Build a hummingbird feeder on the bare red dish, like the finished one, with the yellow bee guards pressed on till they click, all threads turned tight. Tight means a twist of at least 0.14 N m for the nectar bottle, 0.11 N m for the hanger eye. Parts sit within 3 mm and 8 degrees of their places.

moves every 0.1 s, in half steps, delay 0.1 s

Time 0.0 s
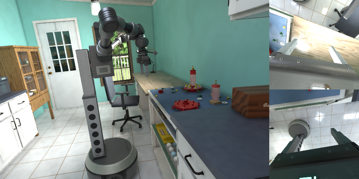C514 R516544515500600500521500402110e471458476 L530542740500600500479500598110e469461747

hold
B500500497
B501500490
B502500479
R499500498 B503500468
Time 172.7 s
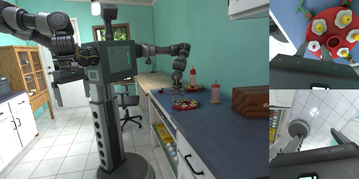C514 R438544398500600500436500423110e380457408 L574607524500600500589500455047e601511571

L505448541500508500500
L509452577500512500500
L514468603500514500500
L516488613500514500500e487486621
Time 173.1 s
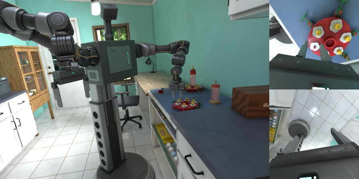C514 R438544397500600500436500423110e380457408 L575598532500600499587499451032e601505581

L516500617503514501500
L512504614503514501500
L513506616502514499500
L513506616500512500500
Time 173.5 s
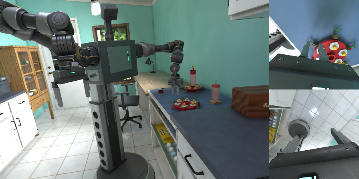C514 R438544398500600500436500423110e379457408 L578597555500600500582500442029e597503608

L511504617500512500500
L509504618500512500500
L505506618500512500500
L502506617502512499500
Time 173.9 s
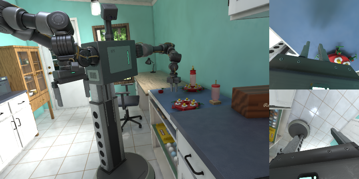C514 R438544398500600500436500423110e379457408 L581598580500600499576500435029e582505636

L500504616502514499500
L498506616500514500500
L493506616500512500500
L492506619502512499500e402484560
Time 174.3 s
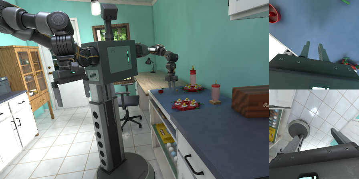C514 R438544398500600500436500423110e379457408 L581599604500600499570500429029e560507656

L490504618502514499500
L487504617502514499500
L484506614499512498500
L482506615500512500500
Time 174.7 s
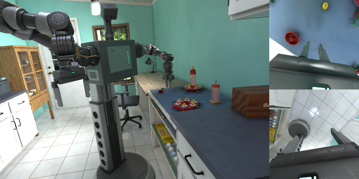C514 R438544398500600500436500423110e380457408 L578600628500600500563500423029e540504667

L481504617500512500500e426492521
L482504615502514499500
L482506610502514499500
L482510606502514499500
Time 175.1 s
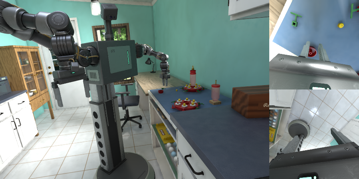C514 R438544398500600500436500423110e379457408 L574601652500600499556500417029e525502671

L483514592500510500500
L487516575500508500500e486508502
L493518544e491512504
L496518517
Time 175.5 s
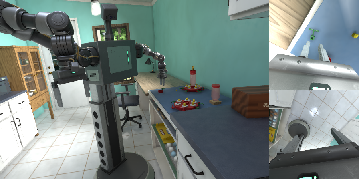C514 R438544398500600500436500423110e379457408 L571604672500600499550500413029e520501672

hold
hold
hold
L500500500
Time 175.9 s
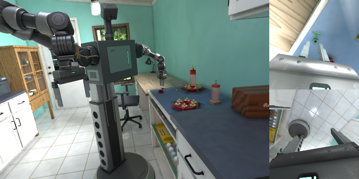C514 R438544398500600500436500423110e380457408 L571606674500600500549500413029e520502672

hold
L504508498
L507520497500498500500
L507532497
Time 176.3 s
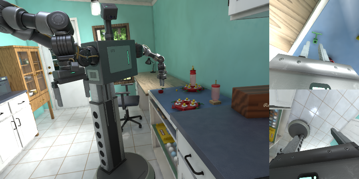C514 R438544398500600500436500423110e380457408 L571607674500600500549500413029e520502672

L507538497
L506534498
L503524501
L500514500
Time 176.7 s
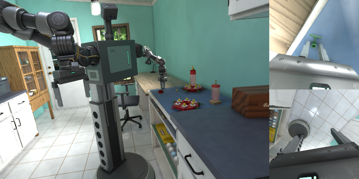C514 R438544398500600500436500423110e380457408 L572614673500600500550500413029e524506671

hold
hold
hold
L500500500500498500478
hold
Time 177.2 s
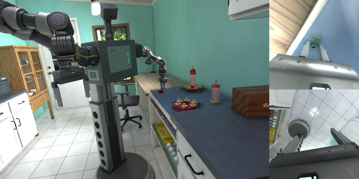C514 R438544398500600500436500423110e380457408 L572616673500600500550500413029e525507671

hold
hold
hold
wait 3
L500480500
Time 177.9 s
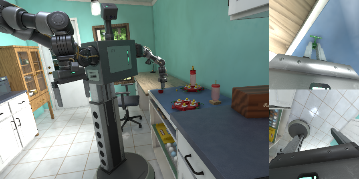C514 R438544398500600500436500423110e380457408 L572616673500600500551500414015e524507671

L500456496
L502430480e478468505
L507418460500506500500
L510426432500526500500
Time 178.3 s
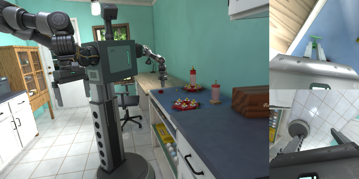C514 R438544398500600500436500423110e380457408 L572608672500600500551500414015e522503672

L513448409500548500500
L517472393500556500500
L519488387501554502500e549502492
L519498387498550501500
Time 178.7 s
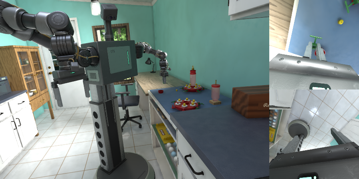C514 R438544398500600500436500423110e380457408 L576596651501600501520500402015e527497670

L520500389498548501500
L517502388500548500500
L516500386500548500500e584516468
L514500387500548500500e586520463
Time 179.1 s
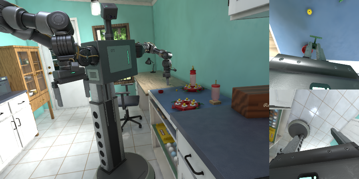C514 R438544398500600500436500423110e380457408 L579596628501600500485501401015e543499665

L514500387498548501500e592524451
L512498386498548501500
L509500385500550500500
L507500386500548500500
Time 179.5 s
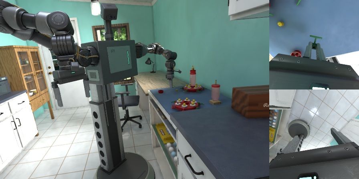C514 R438544398500600500436500423110e380457408 L582595608500600500456500410015e558503658

L506500387500548500500
L504500387501548502500
L501500386500548500500
L498500385498550501500e578510388
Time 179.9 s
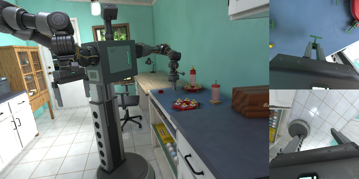C514 R438544398500600500436500423110e380457408 L583596584500600500428500431015e578507640

L497500386498550501500e570496380
L496498384500548500500e566482371
L494498385500548500500e558466362
L493498388500548500500e542468366
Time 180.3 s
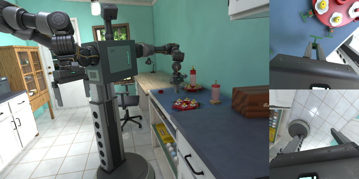C514 R438544398500600500436500423110e380457408 L583596560500600500408500460015e593507616

L490498387500548500500e533478370
L487500388500548500500e523492377
L488500387498548501500e509498380
L488500386498548501500e501500382
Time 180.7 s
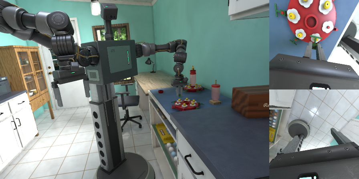C514 R438544398500600500436500423110e380456408 L581595537500600501400500494015e601502588

L488500387500548500500e497500386
L489506394499552498500e491500393
L488516403497552499500
L491526423498536501500
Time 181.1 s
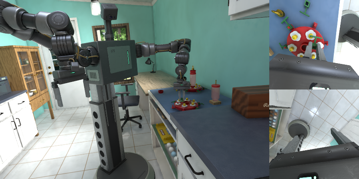C514 R438544398500600500436500423110e380457408 L579596514500600501405500530015e600502564

L496536450500516500500
L500532474
L500526489
L500514500
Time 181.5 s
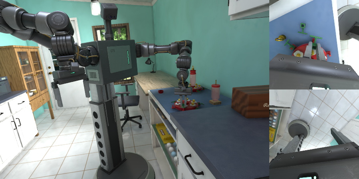C514 R438544398500600500436500423110e380456408 L578602501500600501411500546015e597506552

L501510502
L500506500
L500504500
hold
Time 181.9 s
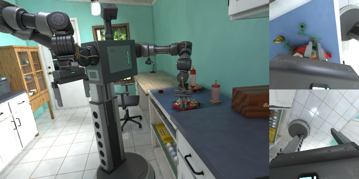C514 R438544398500600500436500423110e380456408 L578605501500600500411500545015e597508551

hold
hold
L499500503
L499502503
L499506503500502500500
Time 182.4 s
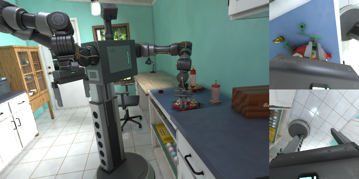C514 R438544398500600500436500423110e380456408 L578605501500600500411500545015e597508551

L499510503
L498510501
L500510500
L500512500
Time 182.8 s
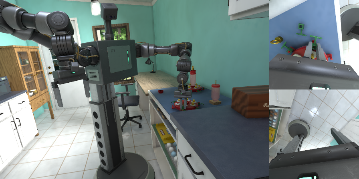C514 R438544398500600500436500423110e380456408 L578607502500600500411500546015e597510551

L500512500
L500512500
L500512500
L500512500
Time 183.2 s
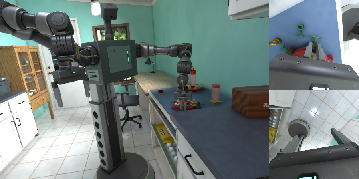C514 R438544398500600500436500423110e380456408 L578610502500600500411500546015e597511551

L500508500500500500511
L500504500
hold
hold
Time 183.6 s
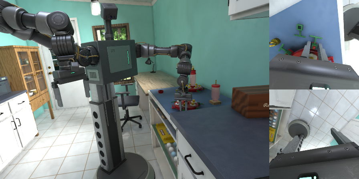C514 R438544398500600500436500423110e380456408 L578611502500600500411500546026e597513551

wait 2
L500482500
L502464499498498501504
L509444485498496501500
L515440470500494500500
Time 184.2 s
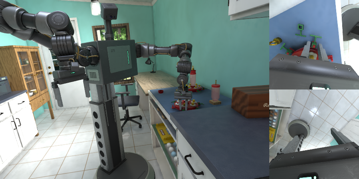C514 R438544398500600500436500423110e380456408 L578608501500600500411500546026e597510552

L524464448
L529498435502496499500
L529520442500496500500
L523528457500496500500
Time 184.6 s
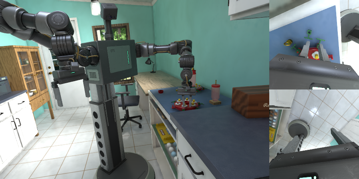C514 R438544398500600500436500423110e380456408 L582600492500600500410500543030e595506545

L512524477
L501518493
L500510500
hold
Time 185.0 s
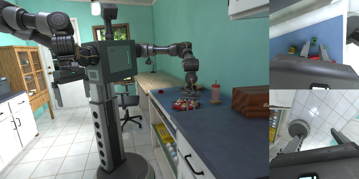C514 R438544398500600500436500423110e380456408 L585605486500600500409500541030e593509540

hold
hold
L500514500500502500500
L498528501500504500500
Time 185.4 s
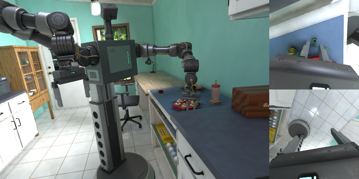C514 R438544398500600500436500423110e380456408 L585606486500600500409500541030e593510540

L498538501500504500500
L500538500
L500530500500502500500
L498520501
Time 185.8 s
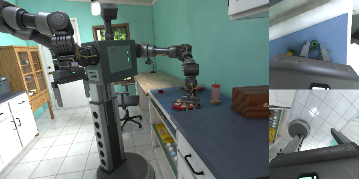C514 R438544398500600500436500423110e380456408 L585613486500600500410500543030e592514539

L500508500
hold
hold
L500500500500500500478
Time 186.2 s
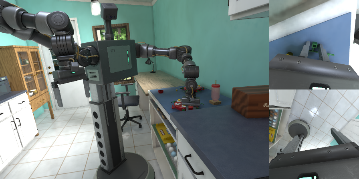C514 R438544398500600500436500423110e380456408 L585615486500600500410500544030e592516538

hold
hold
hold
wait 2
L500482500500490500500
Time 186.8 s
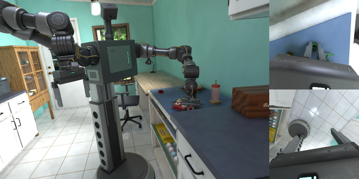C514 R438544398500600500436500423110e380456408 L585615486500600500410500544015e592516538

L499464503500476500500
L494448511500452500500e512472519
L488444523500428500500e516472532
L482450534500414500500e517474534
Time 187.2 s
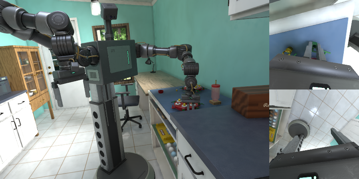C514 R438544398500600500436500423110e380457408 L585609487500600500404500527015e593512540

L477460543500408500500e516474537
L471474549500408500500e514472538
L467482555501408502500e513476536
L464490563501408502500e513488540
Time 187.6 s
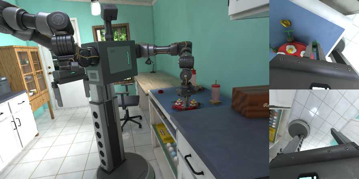C514 R438544398500600500436500423110e379457408 L580600495501600499406500465015e596507548

L462496569501408502500e513486540
L459500572501408502500e511490536
L460502569500408500500e509500535
L466502558500412500500
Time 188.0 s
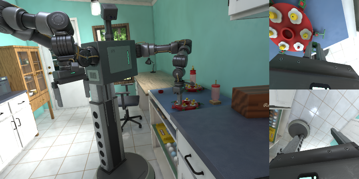C514 R438544398500600500436500423110e379457408 L572599509500600500448500415015e599504556

L471508549501420502500
L474512542501442502500
L478516536500468500500
L485516526500486500500
